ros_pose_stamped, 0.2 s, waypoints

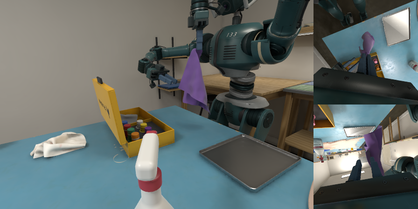R 424 15 221, -31 89 -33, -94 -35 -6, 25. L 342 101 361, 0 0 -100, 49 87 0, 2. Base. Camera 792 669 338, -38 -88 -29, -91 41 -6
right_pose: {position: {x: 0.4245, y: 0.0151, z: 0.2205}, orientation: {x: -0.678, y: 0.451, z: 0.461, w: 0.351}}
right_gripper: {position: 0.0254}
left_pose: {position: {x: 0.3417, y: 0.1014, z: 0.3612}, orientation: {x: -0.253, y: -0.968, z: -0.001, w: 0.001}}
left_gripper: {position: 0.0020}
base: {forward: 0.0000, left: 0.0000, turn_left: 0.000}

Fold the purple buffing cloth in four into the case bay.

right_pose: {position: {x: 0.4223, y: 0.0205, z: 0.2185}, orientation: {x: -0.678, y: 0.452, z: 0.461, w: 0.351}}
left_pose: {position: {x: 0.3417, y: 0.1013, z: 0.3613}, orientation: {x: -0.253, y: -0.968, z: -0.001, w: 0.001}}
left_gripper: {position: 0.0046}
